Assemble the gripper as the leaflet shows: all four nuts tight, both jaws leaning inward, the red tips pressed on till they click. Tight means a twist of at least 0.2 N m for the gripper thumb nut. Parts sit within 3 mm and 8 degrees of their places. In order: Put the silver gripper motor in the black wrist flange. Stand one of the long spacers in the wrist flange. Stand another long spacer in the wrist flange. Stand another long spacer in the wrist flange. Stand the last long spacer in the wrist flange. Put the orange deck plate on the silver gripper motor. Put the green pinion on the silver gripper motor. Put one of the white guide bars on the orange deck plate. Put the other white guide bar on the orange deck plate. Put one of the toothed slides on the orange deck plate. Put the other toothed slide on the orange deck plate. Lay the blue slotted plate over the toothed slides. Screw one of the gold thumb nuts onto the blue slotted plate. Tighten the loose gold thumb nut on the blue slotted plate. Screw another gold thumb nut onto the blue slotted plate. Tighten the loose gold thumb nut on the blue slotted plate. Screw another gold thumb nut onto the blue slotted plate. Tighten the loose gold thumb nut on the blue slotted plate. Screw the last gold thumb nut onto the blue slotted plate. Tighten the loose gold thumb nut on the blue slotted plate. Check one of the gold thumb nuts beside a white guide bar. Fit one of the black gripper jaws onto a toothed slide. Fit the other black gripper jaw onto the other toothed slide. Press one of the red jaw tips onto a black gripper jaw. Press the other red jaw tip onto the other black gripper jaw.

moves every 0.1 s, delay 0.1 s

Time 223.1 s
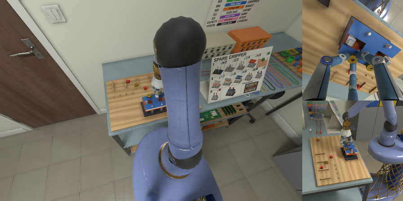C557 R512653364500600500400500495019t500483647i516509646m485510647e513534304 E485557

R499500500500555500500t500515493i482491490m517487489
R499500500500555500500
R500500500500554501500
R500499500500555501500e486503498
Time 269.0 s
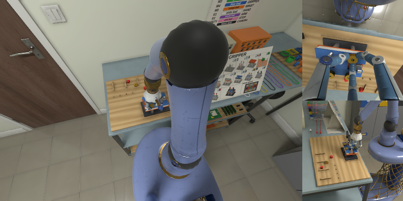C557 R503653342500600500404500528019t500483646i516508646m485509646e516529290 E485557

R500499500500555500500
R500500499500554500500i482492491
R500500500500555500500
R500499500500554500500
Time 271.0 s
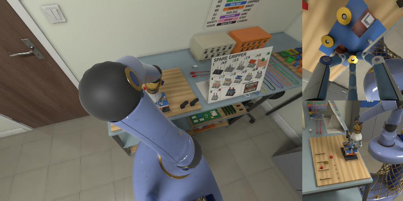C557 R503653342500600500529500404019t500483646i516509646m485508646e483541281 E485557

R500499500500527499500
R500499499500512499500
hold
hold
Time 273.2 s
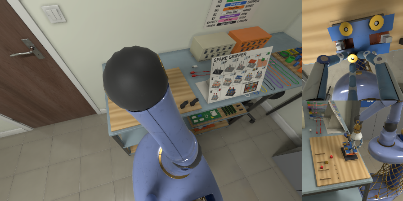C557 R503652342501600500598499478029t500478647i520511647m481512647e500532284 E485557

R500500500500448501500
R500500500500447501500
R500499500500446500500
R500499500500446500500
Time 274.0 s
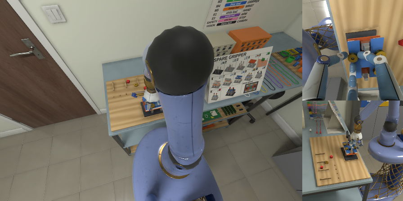C557 R503652342501600500516500599029t500478647i520511647m481512647e513529288 E485557

R500500500500447500500
R500500500500447500500
R500500500499449500500
R500503500499456500500
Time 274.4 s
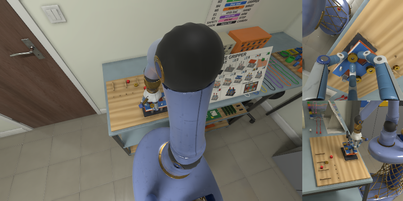C557 R503652342500600500439500579029t500478647i520511647m481512647e516528289 E485557

R500505500500466500500
R500503500500480500500
hold
R500500500
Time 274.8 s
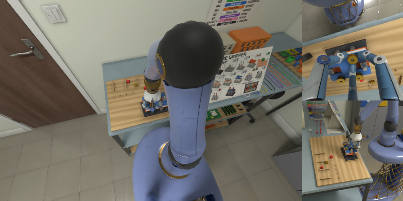C557 R503653342500600500412501548029t500478647i520511647m481512647e516529290 E485557

hold
Rt500503500i497498500m503498500
Rt500505500i495497500m505497500
Rt500505500m505497500
Rt500505500i495497500m505497500
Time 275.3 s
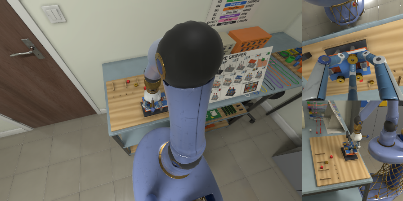C557 R503653342500600500412501548023t500481647i517510647m483510647e515529290 E485557

Rt500503498i495497497m505497497
Rt500508495i488493493m512493493
Rt500513493i482490489m518489489
Rt500514493m518489489
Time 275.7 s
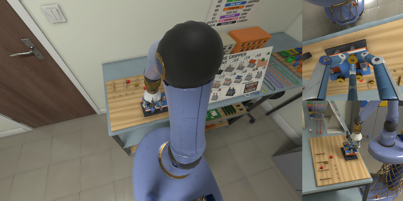C557 R503654342500600500412501548019t500482646i515509646m485509647e515529290 E485557

R500499500500502500500e497500498
R500499500500513500500t500513494i483490490e496501498
R500499500500525500500m517490490
R500500500500537500500
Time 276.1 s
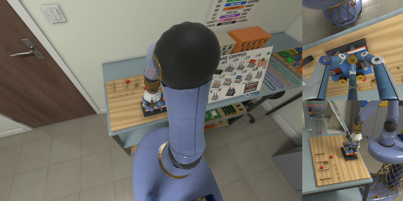C557 R503653342500600500423501564019t500482646i515508646m485509646e514529290 E485557

R500500500500546500500
R500499500500549500500
R500499500500550500500
R500500500500550500500i482492490m516488490e490501496
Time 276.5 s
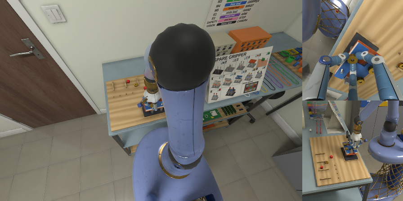C557 R503653342500600500485500599019t500482646i516507646m486510646e512529289 E485557

R500500499500549500500
R500499499500549500500
R500500500500550500500i480496490m515485489
R500501500499550499500i480496490m513484490
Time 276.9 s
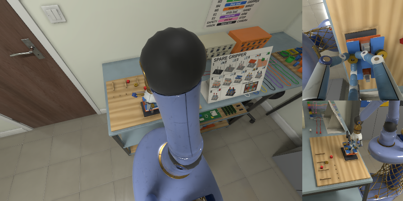C557 R503653342500600500556500583019t500483646i516506646m487511646e508530288 E485557

R500500500499549499500e484504496
R500500500500541500500
R500500500500532500500
R500500500500521500500i480496490m514483490
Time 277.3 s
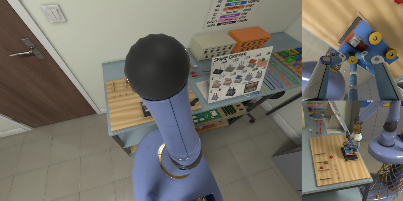C557 R503653342500600500594500534019t500483646i516507646m486511646e503531287 E485557

R500500500500513500500
R500499499500509500500
R500500499500508500500
R500500499500509500500e493501498
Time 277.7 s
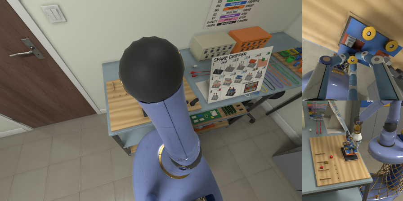C557 R503653342500600500598500518019t500483646i516507646m486511647e501532286 E485557

R500499499500509500500i480497490m513482489
R500500499500508500500
R500500499500508500500
R500500499500509500500
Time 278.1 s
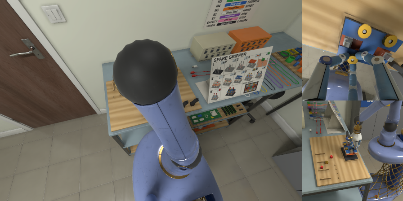C557 R503653342500600500600500506019t500483646i515508646m485510647e499533285 E485557

R500500499500509500500
R500500499500508500500
R500500499500509500500
R500499499500509500500
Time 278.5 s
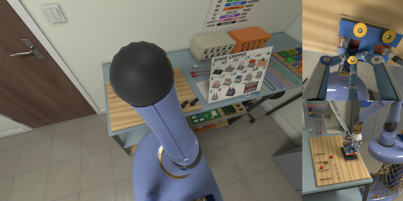C557 R503653342500600500600500492019t500483646i515507646m485510646e498533285 E485557

R500499499499509500500
R500500499499509500500i480498490m513481489
R500500499500508499500
R500500499500509499500
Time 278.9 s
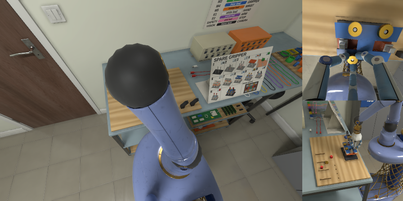C557 R503653342501600500598499480019t500483646i515507646m485510646e496534284 E485557

R500500499500509500500
R500499499500509500500
R500500499500508500500
R500500499500505500500
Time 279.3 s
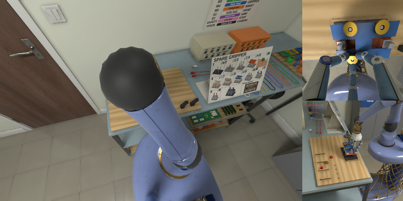C557 R503653342501600500595499468019t500483646i515508646m485510646e494534284 E485557

Ri479499490m512480489
hold
hold
R500500499500504500500m515486489
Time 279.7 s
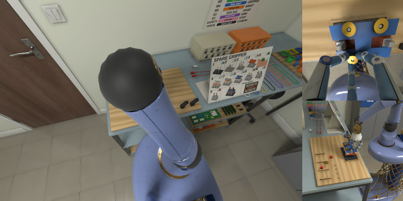C557 R503653342500600500594500466019t500483646i515508646m482501645e494535284 E485557

R500500499500508500500m517493491
R501499499500509500500i479497490m518499493
R502499499500509500500i479496490m517503494
R502500499499510500500
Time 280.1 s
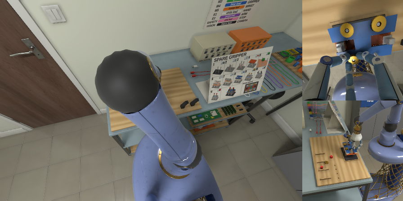C557 R503653342500600500589500455017t500485645i517509646m483499644e493535283 E485557

R502500499499510500500t500509495i478495489m518503493
R503500499500509500500
R503500499500509500500t500508496m519502493
R502500499500509500500i477496489m520503492
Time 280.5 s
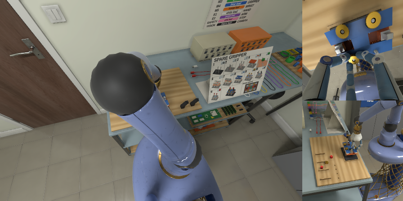C557 R503653343500600500582500443017t500485645i518507646m484501645e490536283 E485557

R502500499500509500500
R503500499500509500500m520502492
R503500499499509500500t500507497m521502492
R503500498499509500500m521502492
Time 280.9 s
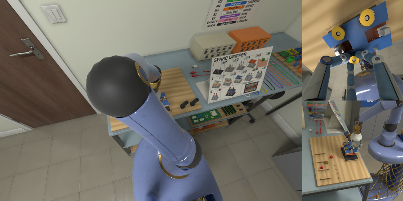C557 R503653343500600500574500433017t500485645i518506646m484503645e489537283 E485557

R503500498500509499500
R503500498500509499500t500506497i475499488
R503500499500509500500m521501491
R503500499500509500500
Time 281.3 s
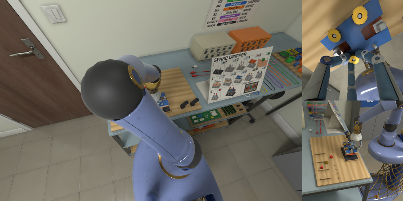C557 R503653343500600500564500423018t500485645i519505646m484505646e486538282 E485557

R503500498500509500500t501505497m521501491
R502500498500508500500
R503500498500509499500t501505498i474501488
R503500498499509499500t501505498m520499491
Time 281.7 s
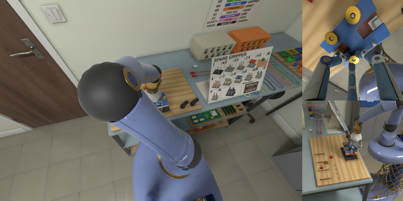C557 R503653343500600500553500415018t500485645i519505646m485507646e484540281 E485557

R502500498499509500500t501505498
R502500498500509500500t501506498
R502500498500509500500t501506498m520497491
R502500498500509500500t501505498i474502489
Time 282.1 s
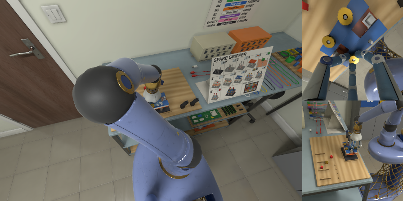C557 R503653343500600500542500409018t500485645i519504646m485509646e482541281 E485557

R502500498500508499500
R502501497499505499500t501505497
Rt501505497m520495490
Rt501505497m520494490
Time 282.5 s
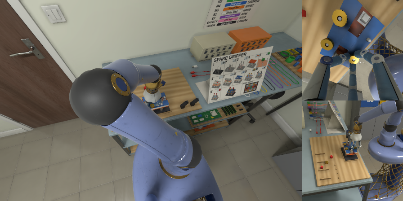C557 R503653343500600500534500406018t500485645i518503646m485509646e481542281 E485557

Rt501505498i474504489
Rt501504498i481500492m515495493
R501500498500500500500t500501499i494500498m505499498
Rt500499500i500501500m500501500
Rt500499500i500502500m499501500
Rt500499500i501503500m498502500
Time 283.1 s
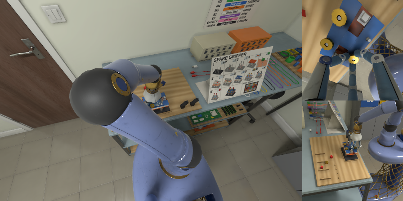C557 R503653343500600500534500406021t500483645i520501646m484509646e481542281 E485557

Rt500498500i501503500m498502500
hold
hold
hold
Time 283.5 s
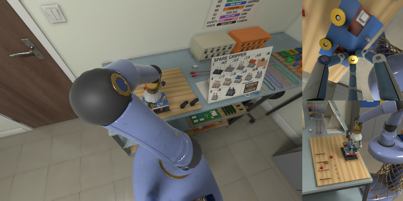C557 R503653342500600500534500406026t500480645i521504646m482511646e481542281 E485557

R501497500
R500494500
R500489500
R500486500i500501500m499500500
R500488500t500499500i499504500
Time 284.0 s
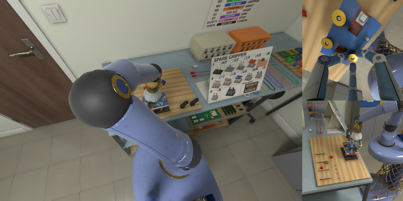C557 R503650342500600500534500406026t500480645i521504646m482511647e482541278 E485557

R500493500t500498501i499505501
R500497500t500498501i499505501
R500498500t500498501
hold
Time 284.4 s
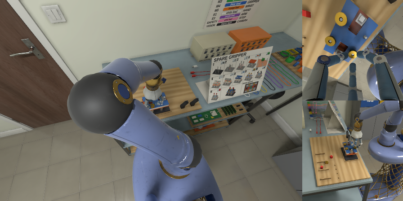C557 R503647342500600500534500406028t500478646i520510647m481511647e482540277 E485557

Ri500501500
hold
hold
R500498501500497500500t500496500i503502500m496502500
R498496503500493500500
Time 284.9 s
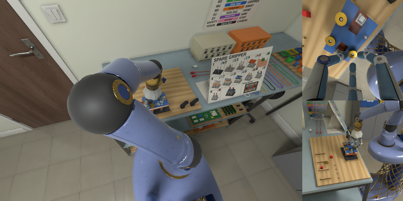C557 R503646343500600500536500407030t500477647i520511647m480512647e483540277 E485557

R496497507500486500500
R495499511500479500500
R493500514500472500500
R491499517500467500500
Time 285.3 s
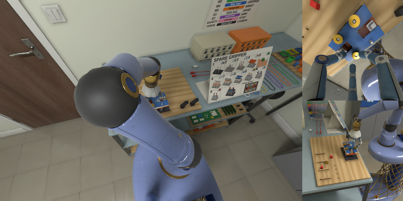C557 R500646347501600500563499422036t500474647i523513647m477513647e486539281 E485557

R491499518500464500500
R491500518501462500500
R491500518501462501500
R490499519500462501500
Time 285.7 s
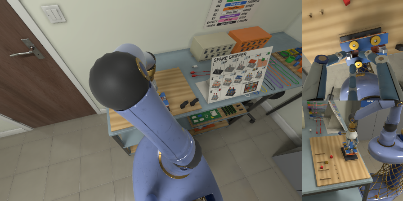C557 R496646355501600500595499468036t500474647i523513647m477513647e490537288 E485557

R490499519500462500500
R490500518501462500500e501503514
R491500518501462501500
R491500519500462501500
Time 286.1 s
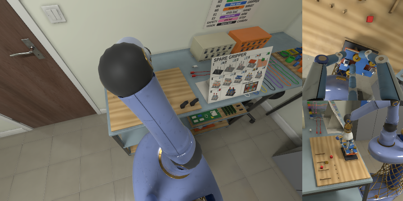C557 R492646363501600500597499526036t500474647i523513647m477513647e491539295 E485557

R490499519500462500500
R490499518500463500500
R490500518500462501500
R491500519500462501500
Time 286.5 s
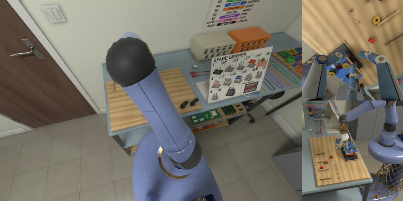C557 R487646371501600499567500575036t500474647i523513647m477513647e492541302 E485557

R491499519501462500500
R490500518501462500500
R490500518500462501500e501508514
R491500519500462501500
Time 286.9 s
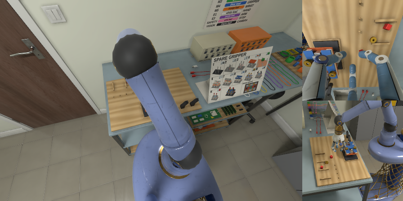C557 R483646379501600500514500599036t500474647i523513647m477513647e493544309 E485557

R491501518500462500500
R491504519500462500500
R490509519500462500500
R490515518501462501500
